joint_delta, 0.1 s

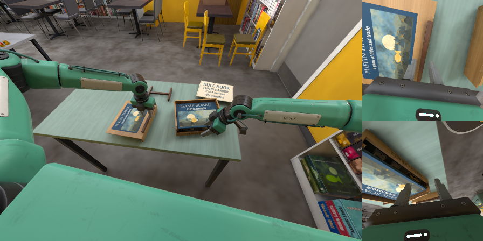R joints 90 36 -108 114 -93 45 -4, 507 -19 123, 4 49 -87, -99 15 4, 59. L joints 100 52 -122 105 90 -65 53, 559 308 85, 0 0 -100, 3 -100 0, 31. Torso joints 656. Base. Camera 130 18 640, 61 14 -78, 22 -98 0

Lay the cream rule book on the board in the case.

R489495496434521405667500 L501500500500501499500500 B500500500
